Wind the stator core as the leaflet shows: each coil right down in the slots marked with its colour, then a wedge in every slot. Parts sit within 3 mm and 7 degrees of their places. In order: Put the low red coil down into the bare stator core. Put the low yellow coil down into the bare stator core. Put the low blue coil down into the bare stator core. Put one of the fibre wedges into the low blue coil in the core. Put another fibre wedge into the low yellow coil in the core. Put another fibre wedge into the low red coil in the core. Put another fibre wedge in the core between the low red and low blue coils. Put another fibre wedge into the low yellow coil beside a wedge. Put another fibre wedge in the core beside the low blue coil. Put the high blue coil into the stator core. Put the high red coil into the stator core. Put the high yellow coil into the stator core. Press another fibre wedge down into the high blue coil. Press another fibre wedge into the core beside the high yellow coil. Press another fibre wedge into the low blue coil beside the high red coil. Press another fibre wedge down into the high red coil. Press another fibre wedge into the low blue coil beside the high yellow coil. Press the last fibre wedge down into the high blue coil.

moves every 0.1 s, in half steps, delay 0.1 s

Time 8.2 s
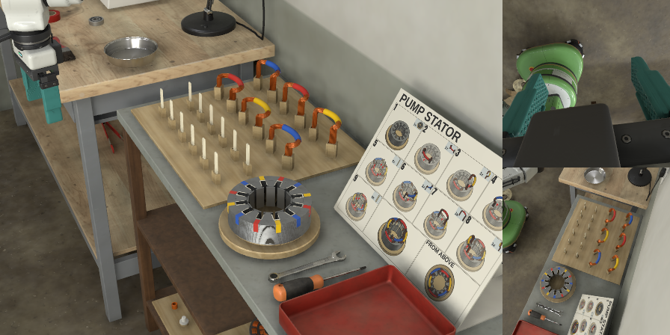C533 R399671564500600500553500415094e403632644

hold
B501499500
B505497500
R500500500 B509495500
B514492500
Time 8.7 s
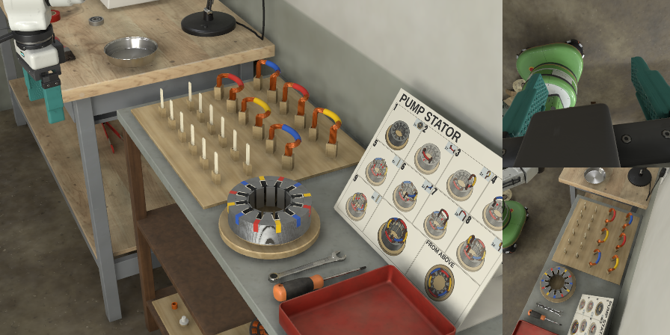C533 R400671564500600500553500415094e404632644

B518489500
B522487500
B526485500
B529483500
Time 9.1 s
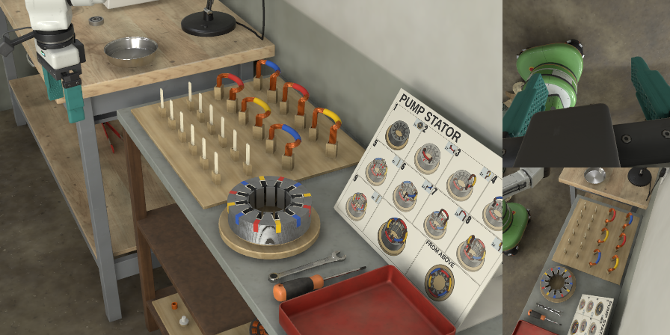C533 R410671564500600500553500415094e413632644

B532481500
B535480499
B537479499
B538478500
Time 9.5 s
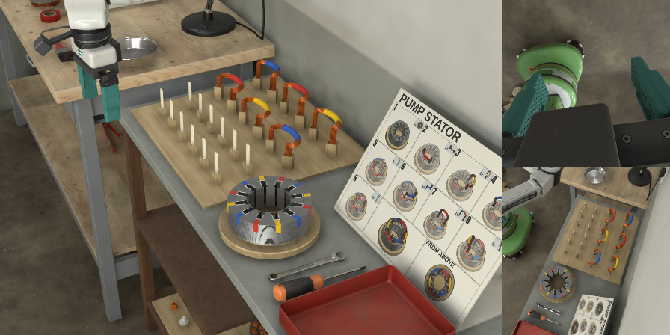C533 R427671565500600500553500415094e430632645

B539477500
B539477500
B539477500
B538477500
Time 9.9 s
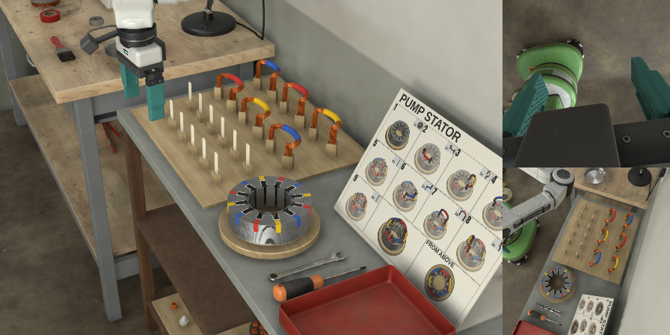C533 R447671565500600500553500415094e450632645

B537478500
B535480499
B532481499
B529483500
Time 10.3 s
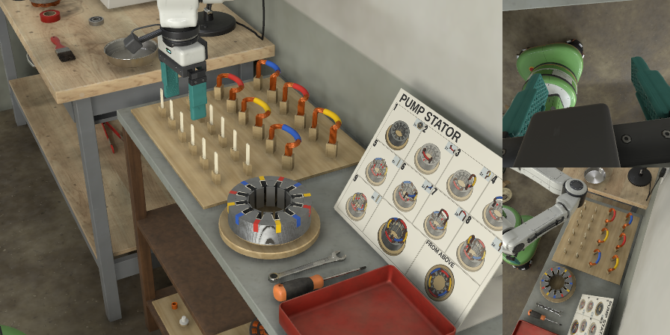C533 R466671566500600500553500415094e469632646

B526485500
B522487500
B518490500
B514492500
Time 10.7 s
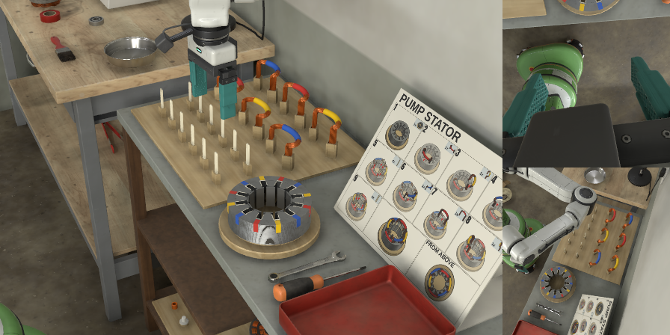C533 R478671566500600500553500415094e482632646

B509494500
hold
hold
hold
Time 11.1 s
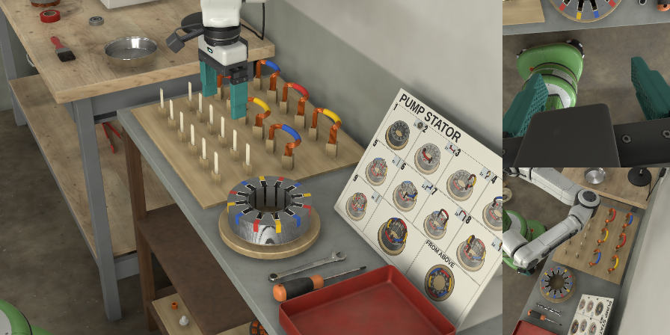C533 R482671566500600500553500415094e487632646

hold
R501504522500498500460e494488526
R502512551500494500460e484472562
R507520587500486500460e469460598
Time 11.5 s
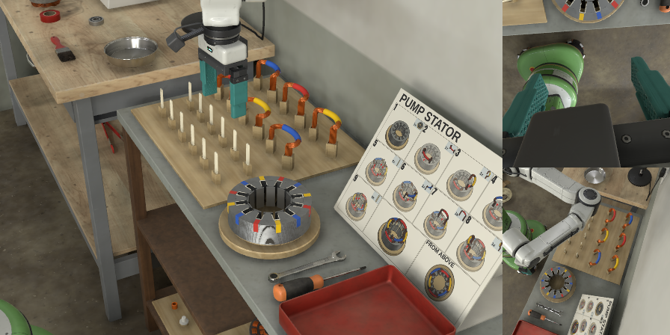C533 R482672569500600500554500416094e486631648

R508528615500478500500e449482622
R508532634500472500460e431510632
R507532638500466500460e417522632
R509532638500460502460e408522619
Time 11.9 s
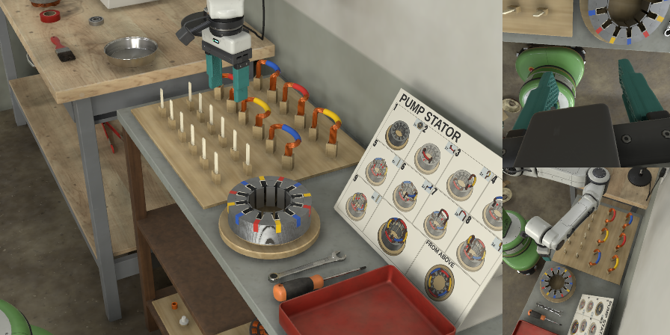C533 R483678593500600500567500426064e476628671

R509532638500458502500e396522614
R509534638500456500500e389518601
R507534638500456500500
R509532638502456500500
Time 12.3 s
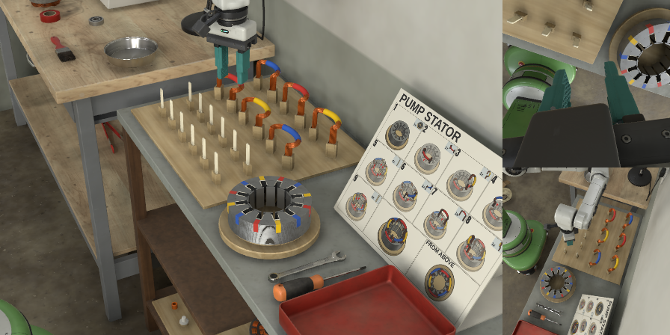C533 R485685623500600499587500450036e455632696

R509532638502456500500
R509534638502456500500e396514546
R509534638500456500500e402510536
R509534638500456500500e410510528
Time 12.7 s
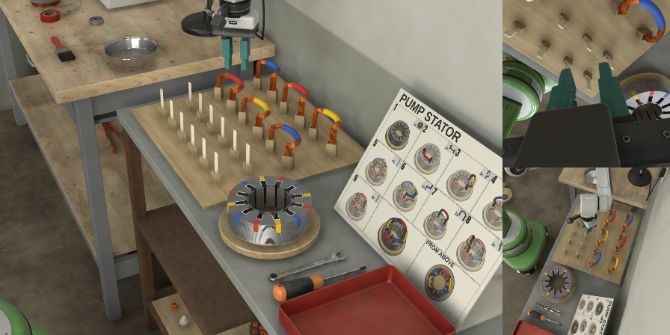C533 R487692652500600500598500480028e431636709

R509534638500456500500e424514519
R509538636502456500500e437516511
R509544636502456500500e451526504
R508550632502458500500e463534499
